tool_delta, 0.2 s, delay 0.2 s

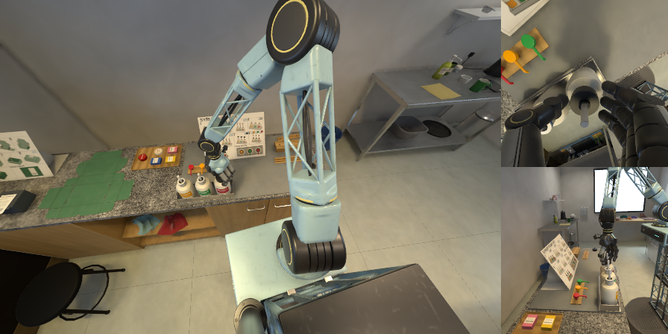R -164 768 488, 0 100 0, 88 0 -48, 57, tips 0 -41 176, 30 38 178, 0 39 178, -30 39 178. Base. Camera 940, 0 81 58, 100 0 0

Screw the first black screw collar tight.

R499500500500500503495t500504500i500496500m500496500r500496500 B500500500
